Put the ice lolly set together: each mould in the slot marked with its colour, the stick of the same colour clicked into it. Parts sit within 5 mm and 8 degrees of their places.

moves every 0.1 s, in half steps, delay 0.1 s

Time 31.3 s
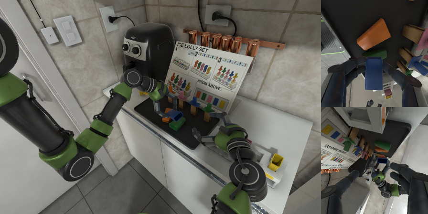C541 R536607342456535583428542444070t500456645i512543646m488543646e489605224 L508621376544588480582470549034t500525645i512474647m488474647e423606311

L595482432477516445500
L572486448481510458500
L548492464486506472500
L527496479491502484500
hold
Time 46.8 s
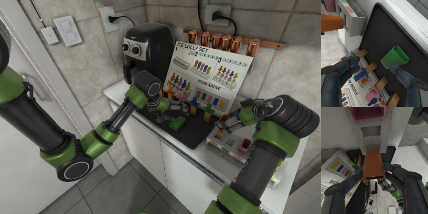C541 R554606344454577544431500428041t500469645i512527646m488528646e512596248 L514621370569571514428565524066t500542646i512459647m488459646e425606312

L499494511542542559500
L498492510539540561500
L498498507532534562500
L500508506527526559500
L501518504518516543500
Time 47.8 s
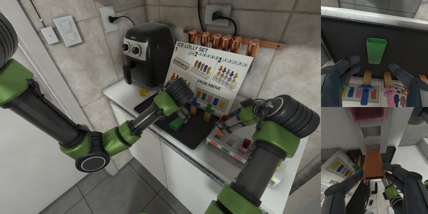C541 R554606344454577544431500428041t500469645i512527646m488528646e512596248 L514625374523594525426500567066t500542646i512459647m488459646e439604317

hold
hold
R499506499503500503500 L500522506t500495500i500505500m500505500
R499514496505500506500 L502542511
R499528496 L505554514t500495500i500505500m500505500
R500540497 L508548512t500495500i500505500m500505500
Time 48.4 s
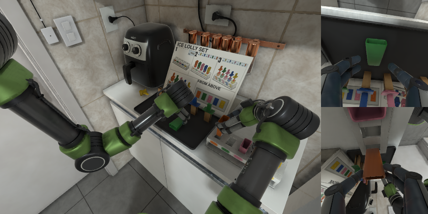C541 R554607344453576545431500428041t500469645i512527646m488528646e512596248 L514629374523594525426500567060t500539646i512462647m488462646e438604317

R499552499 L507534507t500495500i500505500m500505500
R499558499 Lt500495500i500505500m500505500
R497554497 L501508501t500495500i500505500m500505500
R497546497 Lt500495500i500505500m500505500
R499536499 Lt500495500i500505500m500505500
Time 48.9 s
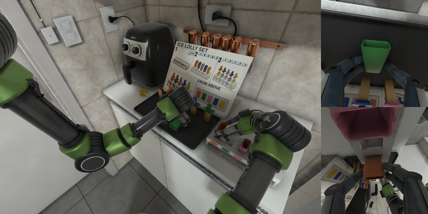C541 R554617344451574546431500428041t500469645i512527646m488528646e510597245 L515635376523594525426500567047t500532646i512468647m488469646e438604317

R499524499 L497502500t500495500i500505500m500505500
R500514500 Lt500495500i500505500m500505500
Lt500499500i500505500m500499500
Li500505500
Lt500497499i500501500m500503500
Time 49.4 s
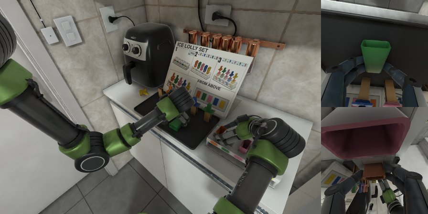C541 R554622343451574546431500428041t500469645i512527646m488528646e510598245 L515635376524594525426501567038t500527646i512471647m488473647e438604317

Lt500492498i500504499m500506499
Lt500489497i500507499m500509498
R500500500 Lt500489497
Li500508498
Lm500509498
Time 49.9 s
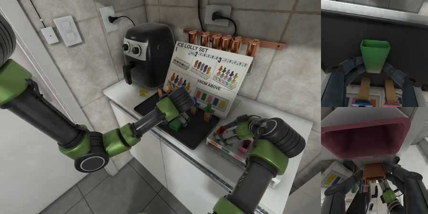C541 R554622343451574546431500428041t500470645i512527646m488528646e510598245 L515635376524594525426501567036t500525645i512471646m488473647e438604317

hold
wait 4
R499502499t500507498i500494499m500494499 L499478499
Rt500502500i500498500m500498500 L500454497499500499500
Rt500499500i500501500m500501500 L510434493494498484500t500492498i500507499m500508498
R497498497t500498500i500502500m500502500 L523434487486496467500t500494498i500505499m500507498
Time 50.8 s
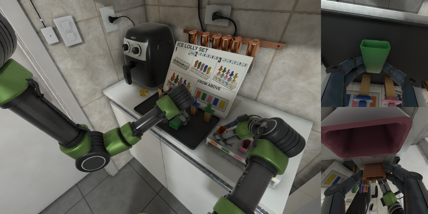C541 R554622344451574546431500428042t500469645i512528646m488529647e510598245 L516631376524594525426501567035t500525645i512471646m488473647e439604317

R502482493t500497500i500504500m500503500 L537454475476490449500
R506460489t500495500i500506500m500505500 L546476464466484436500
R511432479500498500500t500488500i500513500m500512500 L550486454458478430500m500506499
R510420464499496501500t500490500m500511500 L552484450452472430500
R493460439498488504500 L551476446447468435500t500492498i500506499m500507498
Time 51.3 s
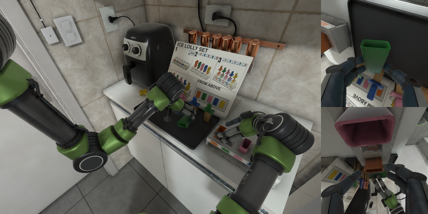C541 R556615342451574546431500427060t500460645i512537646m488537647e511598245 L525624370557582511428542555036t500525645i512471646m488474647e436604317

R474512415500482506500 L551470443441466440500t500491498i500507499m500508498
R460552399507474505500i500502501 L551464440435464446500t500490498m500509498
R458554397520472498500 L550460439429466451500i500507499
R483504421536472486500 L549460434424466458500
R514444453551478473500 L547460433421468464500
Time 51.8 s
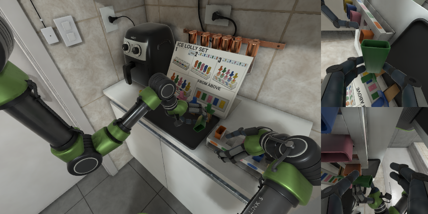C541 R550618324444572542442503418069t500456645i512543647m488542647e506601237 L536617358583555499445583511035t500525645i512472646m488474647e431605316

R535396479558482463500 L546462431418470472500
R539376489561484461500 L543464431416474479500
R524380491561486461500 L540466434419478485500
R509398492558488463500 L533470438423480489500
R492436500545490472500 L524478452438486494500
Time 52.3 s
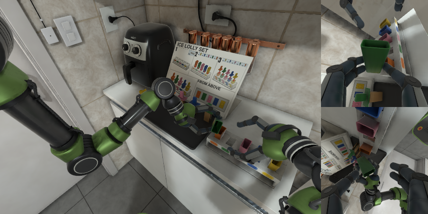C541 R556598320455563563460549423069t500456645i512543647m488542647e504602231 L546609344593537491464580453035t500525645i512472646m488474647e431605316

R482470510529494482500 L513484464456492496500
R484492515 L508492479475496499500
R489500512 L503494489486498499500t500494498i500505499m500506498
R494500505503500500500
hold
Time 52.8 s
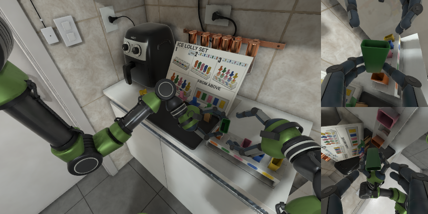C541 R554592322459556572469565431069t500456645i512543647m488542647e502603229 L549607338594533488468566432036t500525645i512472646m488474646e432605316

Lm500506499
hold
hold
R489512521498498504500t500505500i500495500m500495500
R481522539497498506500 L499500499
R475528547497498506500t500505500m500495500
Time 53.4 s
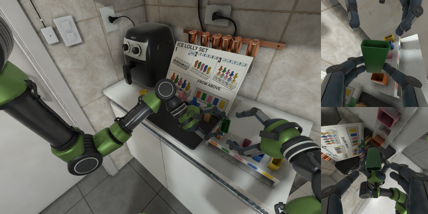C541 R554593323459556572468565431068t500457645i512542647m488542647e501603229 L549606338594533488468566431036t500525645i512472646m488474646e432605316

R477526540t500505500i500495500m500495500
R483518526t500505500i500495500m500495500
R488512514t500505500i500495500m500495500
Rt500505500i500495500m500495500
Rt500505500i500495500m500495500
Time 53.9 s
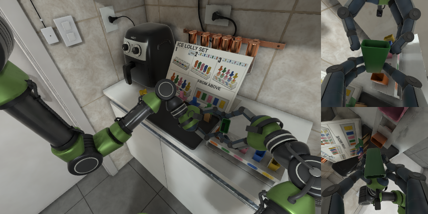C541 R550598330457556571467564430052t500465645i512535647m488534647e501603231 L549607338594533488468566431036t500525645i512472646m488474646e432605316

Rt500505500i500494500m500495500
Rt500505500i500494500m500495500
Rt500499500i500494500m500499500
R499498499t500502499i500498499m500498499
Rt500506499i500496499m500495499
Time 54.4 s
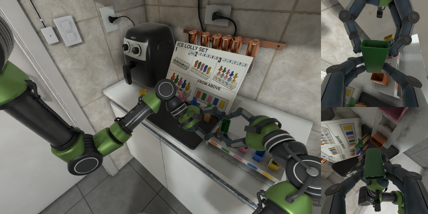C541 R550598330457556571467564430043t500469646i512528647m488530647e501603231 L549607338594533488468566431036t500525645i512471646m488473646e432605316

Rt500511497i500494498m500493498
Rt500511497i500493498m500492498 Lt500497499i500503499m500503499
Rt500510498i500492498 L494498500t500499500i500500501m500501500
R496490493499500501500m500491498 L484494501t500501500i500498500m500498500
R494476481 L467488503t500503500i500497500m500497500
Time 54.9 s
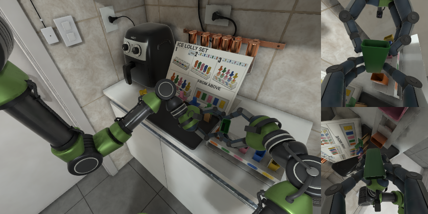C541 R550598331457556571467563430041t500471645i512529647m488529646e501603231 L549606338594533488468566431038t500526645i512471647m488473647e432605316

R500476479491504505500 L443482509499498501500t500504500i500496500m500496500
R510492491480508510500 L415476520494492503500t500505500m500496500
R522510507468512515500 L405480538485478508500t500505500i500499500
R530526518462516518500 L409492561475460514500
R536532524458520522500 L423506575465444521500
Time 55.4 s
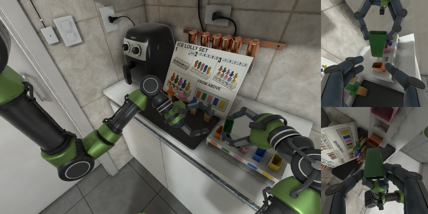C541 R552597329456561566460552425041t500471645i512528647m488529646e503603232 L535603342594535493471561426047t500532645i512467647m488468647e425606312

R541534528449526527500 L435518583459436523500
R543530526445530528500 L441522583456432523500
R538524525445534528500 L444524584455430522500
R532520520452532525500 L442522585455430522500
R521518514464526517500 L441520583455430519500
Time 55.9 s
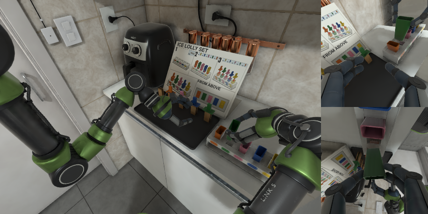C541 R560604334454573550439514422041t500471645i512528647m488529646e512598241 L522607361583551521503534406049t500533645i512467647m488468647e420605308

R512514508477518510500 L439520585455428519500
R506510503 L438520583455428516500
L437518582455428516500
L434518582455428513500
L432520580455428513500
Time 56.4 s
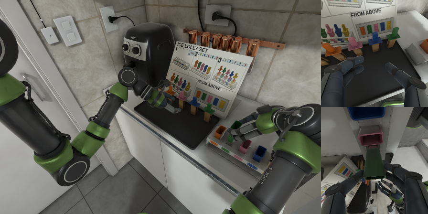C541 R563606336454576545431500428041t500471645i512528647m488529646e515596245 L509612379560571537547506412049t500533645i512467647m488468647e421606308

L430524580454428512500
L430524577456428511500
L428524576456428511500
L428524576456428511500
L428524576456428511500
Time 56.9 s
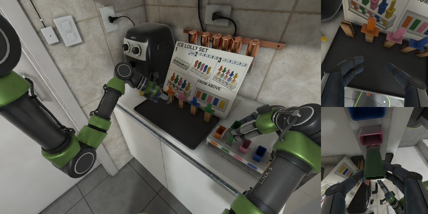C541 R563606336454576545431500428041t500471645i512528647m488529646e515596245 L494618395534587535584488448049t500533645i512467647m488468647e424606313

L430522577456426508500
L432518577456426508500
L437510582457426506500
L440502589459426508500
L446494595459426508500
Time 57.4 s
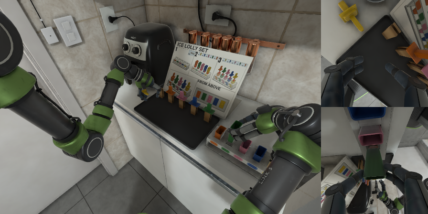C541 R563606336454576545431500428041t500471645i512528647m488529646e515596245 L480622412515597517599485501049t500533645i512467647m488468647e428604325

L448486601460426507500
L455484600463426504500
R500498497 L463488596467430503500
L474500578473444503500
L483514550483462502500
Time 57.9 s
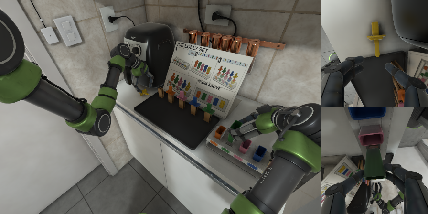C541 R563606336454577545431500428041t500471645i512528647m488529646e515596245 L471621432508600494585496553049t500533645i512467647m488468647e432598346

L492520524
L497516506499490501500
L500506500
hold
hold
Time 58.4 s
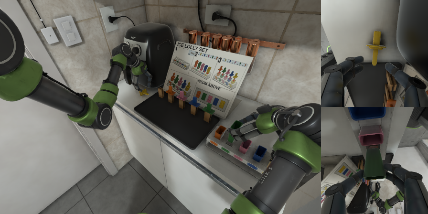C541 R563606336454577545431500428041t500471645i512528647m488529646e515596245 L469624437508599490577500563049t500533645i512467647m488468647e432596351

hold
R500504497499498499500 L503524497t500496500i500505500m500505500
R500512497497498497500t500511497i500491498 L506546495
R502526496 L506556492t500496500i500505500m500505500
R500540497 L505550493t500496500i500505500m500505500
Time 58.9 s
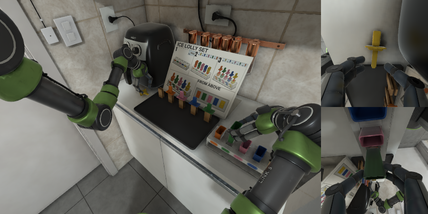C541 R563608336454577544431500427041t500471645i512528647m488529646e515596246 L470628437508599490577500563042t500530645i512471647m488472647e432596350

R499552496 L502534493t500496500i500505500m500505500
R499556496 L502518496t500496500i500505500m500505500
R499554496 Lt500496500i500505500m500505500
R500548497 Lt500496500i500505500m500505500
R500534497 Lt500496500i500505500m500505500
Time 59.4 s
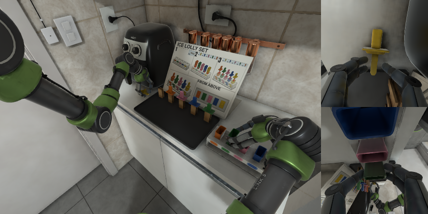C541 R563618336454578543431500427041t500471645i512528647m488529646e513597244 L471634436508599490577500563029t500524645i512478647m488479647e432597348

R500524497 Lt500496500i500505500m500505500
Lt500496500i500505500m500505500
Lt500496500i500505500m500505500
Lt500496500i500505500m500505500
Lt500496501i500505500m500505500
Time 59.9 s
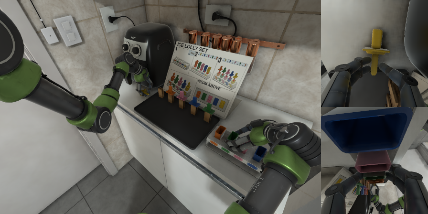C541 R563622336454578543431500427041t500471645i512528646m488529646e512597243 L471634436508599490577500563016t500518645i512485647m488486647e432597348

Lt500496501i500505500m500505500
Lt500501500i500501500m500505500
Lt500496498i500503498m500503498
R500498497 Lt500492496i500506497m500505497
Lt500488495i500508497m500507497
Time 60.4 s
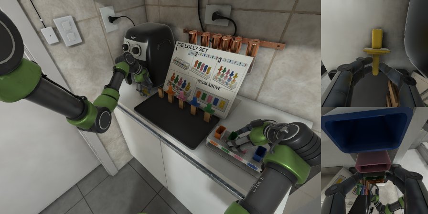C541 R563622336454578543431500427041t500471645i512528646m488529646e513597243 L471634436508599490577500563011t500517646i512488647m488490647e432597348

Li500508497m500507497
hold
Lm500508497
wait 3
Rt500510498 L500496497
R500500497t500505499i500496499m500496499 L499476496
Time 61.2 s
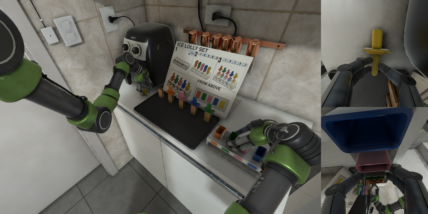C541 R563622336454578543431500427041t500471645i512528647m488529646e513597243 L471634436508599490577500563009t500515645i512489646m488489646e432597348

R497502497t500499500i500501500m500501500 L500454492500502500500
Rt500498500i500502500m500502500 L510440469504512499500
R499496496t500497500i500503500m500503500 L524444440510528499500
R502480493t500497500i500504500m500504500 L541470406517548498500
R509458489t500496500i500506500 L554492381524564497500
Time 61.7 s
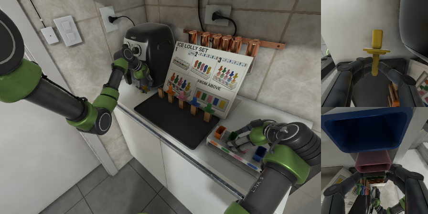C541 R563622336454578543431500427046t500468645i512531646m488532646e512597243 L473626431508599493583498556009t500515645i512488646m488489646e432598347

R518426487504498499500t500496500 L566502370530574494500
R526408493513496499500 L574496371536578492500
R537428517534494496500i500501500m500501500 L581482378539580489500
R549468545558496493500 L585468388540580488500
R560502567574508489500 L586460395542578486500
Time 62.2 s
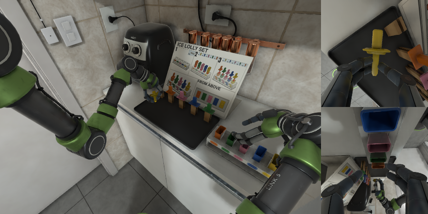C541 R568608336454573550433509426054t500464645i512535646m488535646e516596244 L487624406513598512599487505009t500515645i512488646m488489646e430604327

R570518574580524490500 L587454400543578485500
R577522579573544491500 L584452399543578485500
R581522578564560493500 L581452399543578482500
R581522578545570497500 L577454398543578482500
R576522572530574500500 L574458397542578481500
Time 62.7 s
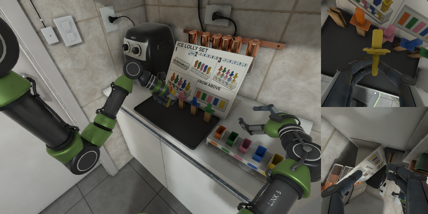C541 R583610353474540588423546456054t500464645i512535646m488535646e516596243 L505615386534590529584485448009t500515645i512488646m488489646e427605316

R561522561511564503500 L569462397541574482500
R544520549501552504500 L560468402535568482500
R531514537495540507500 L543476423528552486500
R524506529494534505500 L528482445518536490500
R521506527490532507500 L517488465510522493500
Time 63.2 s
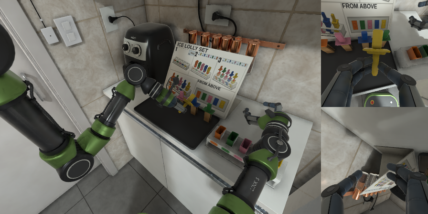C541 R595613365509534594411546492054t500464645i512535646m488535646e514595249 L518608367557577529550496413009t500515645i512488646m488489646e424606311

R520504528487530509500 L508494479504514496500
R521504532479534516500 L503496489503508497500
R521508538468540527500
R518504541457542536500
R511500536449538548500
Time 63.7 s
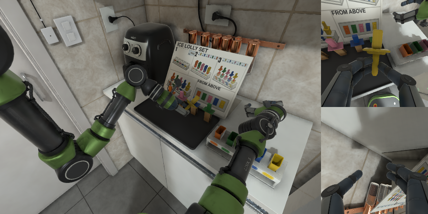C541 R601615372527548584407536510054t500464645i512535646m488535646e515591257 L520607364562574527543498410009t500515645i512488646m488489646e423606311

R497490527446528560500
R478480517446514568500
R456468508450498573500 Lt500491497m500508496
R432460502455484576500
R409454498461474576500
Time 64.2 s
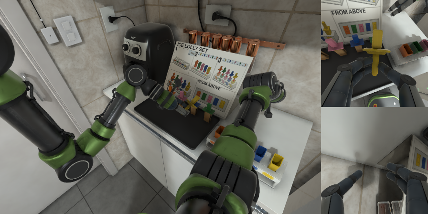C541 R598614376508582557401499516054t500464645i512535646m488535646e524574275 L520607364562574527542498409009t500515645i512489646m488490646e423606311

R393450495467466576500
R379446491472460574500
R373442485477456570500
R369440481483454564500
R370438475487454563500
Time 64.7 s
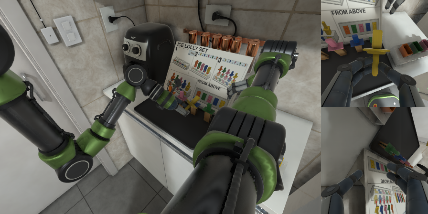C541 R574604375453582533413452497054t500464645i512535646m488535646e533555285 L520607364562574527542498409009t500515645i512489646m488490646e423606311

R374440474491456559500
R381444473493458555500
R396458475496466544500
R420476481497476530500
R447490486498486518500
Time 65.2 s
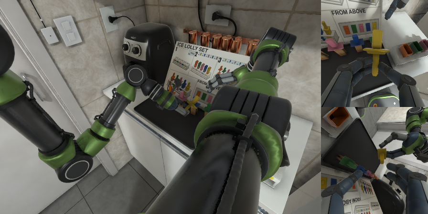C541 R549592371420559510440423478054t500464645i512535646m488535646e534547290 L520607364562574527542498409009t500515645i512489646m488490646e423606311

R469498490
hold
hold
hold
hold
hold
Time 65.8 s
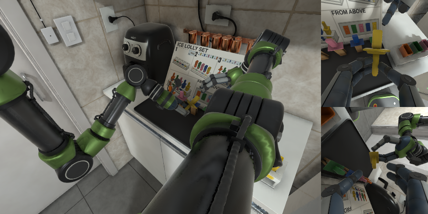C541 R544592370416554506446419477054t500464645i512535646m488535646e532548290 L520607364562574527542498409009t500515645i512489646m488490646e423606311

hold
R497498494
hold
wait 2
R479514498499498501500t500503500i500497500m500497500 L501498499503500497500
R459528499496498504500t500504500i500495500m500495500 L501498499504502496500t500485494i500513494m500511496
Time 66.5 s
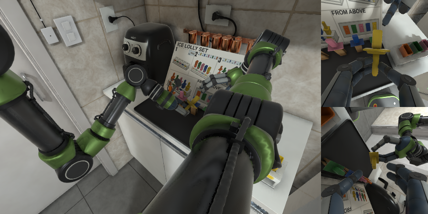C541 R543592369416555506446419477054t500464645i512535646m488535646e532549290 L520607364562574527542498409009t500515645i512489646m488490646e423606311

R448534499t500504500 L500498500504502496500t500479490i500518491m500516493
R452528500t500504500i500495500m500495500
R466518498t500504500i500495500m500495500 Lm500517493
R479508498t500499500m500495500 L500498497t500483492i500519491m500511495
Ri500496500m500495500 Li500521490m500507497
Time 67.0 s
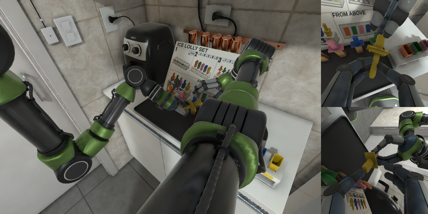C541 R536597370416553505447418478044t500468645i512529646m488529646e528554290 L520607364563572528542499409002t500511643i512488646m488496643e422606310

R496500496i500496500m500496500 Lt500489495i500509497m500508496
Ri500496500m500495500 Lt500508506i500492506m500496504
Ri500496500m500496500 Lt500506506i500494506m500497504
Ri500496500m500496500 Lt500504504m500499503
Ri500496500m500496500 Lt500499502
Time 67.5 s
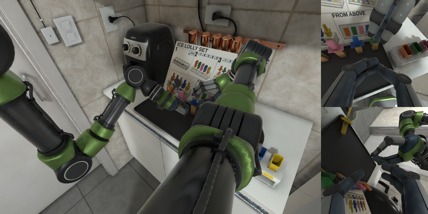C541 R534598370415553504447418478038t500467645i512523646m488522646e527555289 L520607364563572528542499409000t500507644i512498645m488496646e423606310

Ri500496500m500496500 Lt500496498i500503498m500504498
Ri500496500m500496500 Lt500487493i500511495m500510495
Ri500496500m500496500 Lt500480488i500517491m500516491
Ri500496500m500496500 Lt500480489i500516492m500516492
Ri500496500m500496500 Lt500482490
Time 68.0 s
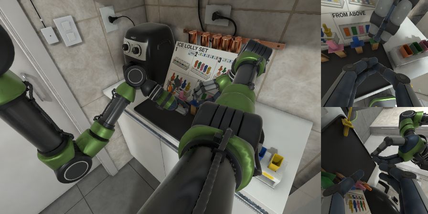C541 R535598370415553504447418478033t500467645i512518646m488516646e527555289 L520607364563572528542499409000t500504643i512499645m488499645e423606310

Ri500496500m500496500
Ri500496500m500496500
Ri500496500m500495500
Ri500496500m500495500
Ri500496500m500495500
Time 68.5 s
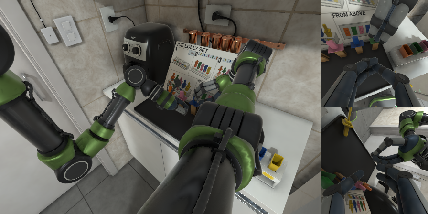C541 R535598370415553504447418478027t500467645i512512646m488510646e527555289 L520607364563572528542499409000t500503643i512499645m488499645e423606310

Ri500496500m500495500
Ri500495500
Ri500498500m500499500
Rt500506499i500497498m500497498
Rt500514497i500493496m500491496
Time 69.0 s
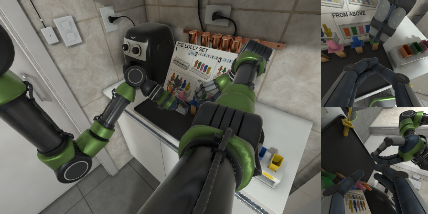C541 R535598370415553504447418478021t500467645i512506646m488505647e527555289 L520607364563572528542499409000t500503643i512499645m488499645e423606310

Rt500504501i500498501m500500501
Rt500502502m500502502
Rt500501502i500502502
Rt500504500
Rt500505500m500501500
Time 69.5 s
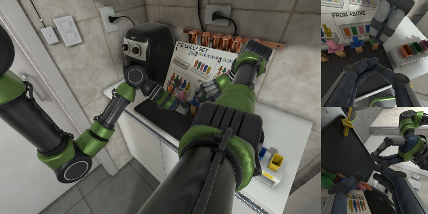C541 R535598370415553504447418478011t500476646i512504647m488503647e527555289 L520607364563572528542499409000t500503643i512499645m488499645e423606310

Rt500505500
Rt500505500
Rt500505500
Rt500505500
R507490493504496502500t500497500i500515500m500516500 L502500496498496504500t500487492i500511494m500511494
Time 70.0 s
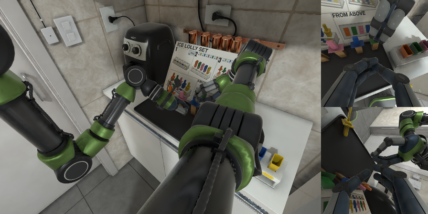C541 R535598370415553504447418478004t500483646i512504646m488504647e527555289 L520607364563572528542499409000t500503643i512499645m488499645e423606310

R522474491513488502500t500489500i500522500m500522500 L506502492492492512500t500500498i500498498m500498498
R543452482522480504500 L512506484486482523500t500516502i500483501m500483501
R567434472531474507500 L520510477480472537500t500520503i500481502m500481502
R587426456532472509500m500505500 L523512469475462544500t500518503i500482502m500482502
R599426443533474510500 L525510462472454550500
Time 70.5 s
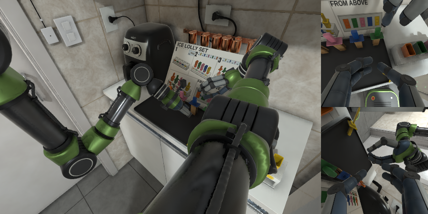C541 R542590367414550501453420462034t500473646i512525646m488525647e531551289 L522609362549583528551498414017t500518645i512484646m488484646e426606313

R604434427533476510500 L523510454471448551500
R603446414532476511500 L522510447471444551500
R595460406529478511500 L521510443473442551500
R585474404526480511500 L521512440475440550500
R564488415524484508500 L524510437478438550500
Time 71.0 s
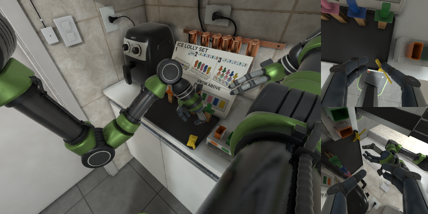C541 R563579352410544496467428438036t500473646i512526646m488526647e545543282 L526612353506598520579507439030t500524645i512478646m488478646e442603320

R537498434517488506500 L529504436479436549500
R515504457511492503500 L529506433484438545500
L524512435487440539500
R498500489 L514522447491452529500
R496498496501498501500 L502528466495470518500
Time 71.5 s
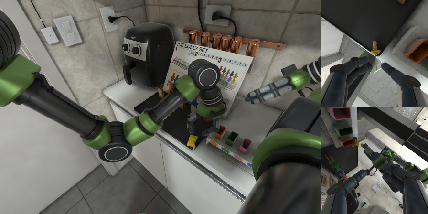C541 R570579342409541494474434429036t500473646i512526646m488526647e550545276 L531614339469595501592530475030t500524645i512477646m488477646e458598321

L494526481
L492518491500494503500
R494498497 L494510497
hold
hold
